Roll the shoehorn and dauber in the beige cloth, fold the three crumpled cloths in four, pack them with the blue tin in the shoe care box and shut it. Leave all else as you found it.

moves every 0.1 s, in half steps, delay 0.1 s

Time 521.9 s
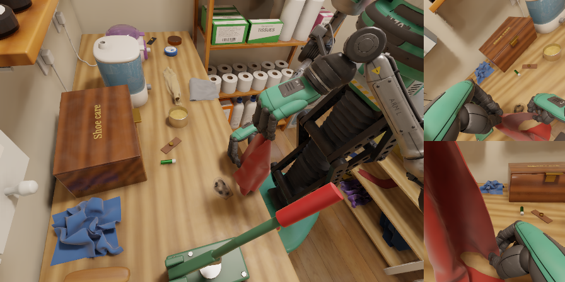C551 R537637344506579438401500490000t515546621i521559625m504556624r487553622l472555609e608597446 L540586336507600501599493510000t514458625i522449626m505450626r487453622l473452609e616576286

R497490557504494498500 L514500501508498499500
R495484573504492498500 L518502500512498499500
R497478571504492498500 L520502500512498501500
R498474566506492497500 L520502498512498501500
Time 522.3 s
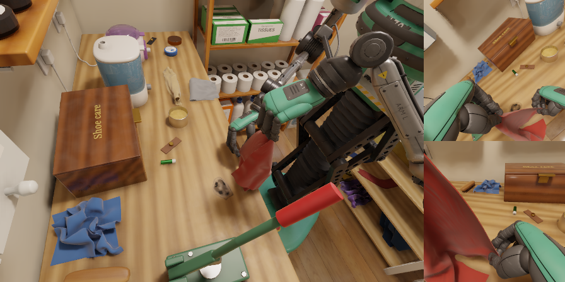C551 R537634356510580441401501486000t515546621i521559625m504556624r487553622l472555609e606594458 L543586336507599508599492511000t514458625i522449626m505450626r487453622l473452609e620577285

R498468562506492497500 L520502496512496501500
R498464560506492495500 L518502496512496501500
R500460558504492496500e474464567 L518500496512496501500
R499456556504490498500 L518500496510498499500
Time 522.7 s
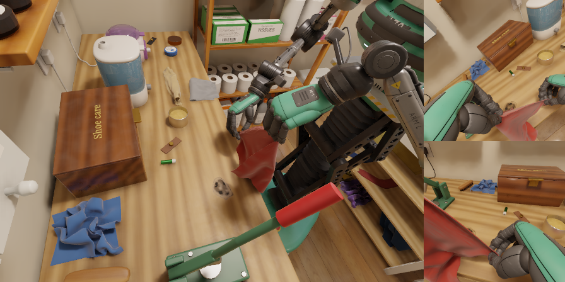C551 R537627368514582444402504480000t516546621i521559625m504556624r487553622l472555609e603588471 L547587336506598516599492513000t514458625i522449626m505450626r487453622l473452609e627578284

R501452552504490498500 L518500498512498499500
R501448548506492497500 L520500498512496501500
R502446544506492497500 L520502496512496501500
R502442542506492497500 L520502494510496501500
